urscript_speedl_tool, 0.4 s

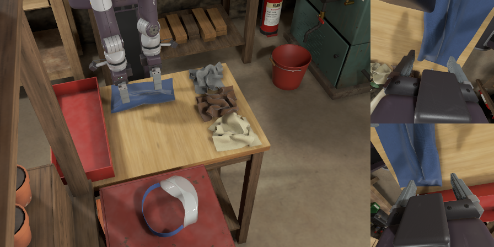R -263 995 1087, 3 100 0, 25 0 -97, 90. L -142 986 1139, 4 99 -13, -24 14 96, 85. Base. Camera 1874, -2 74 68, 100 3 0

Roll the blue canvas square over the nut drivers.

speedl(in_tool([0.015, -0.006, 0.000, 0.02, 0.09, 0.00]), a=5) # right
rq_move(11) # right
speedl(in_tool([0.000, 0.000, 0.000, 0.00, 0.00, 0.00]), a=5) # left
rq_move(24) # left
set_base([0.000, 0.000, 0.000])
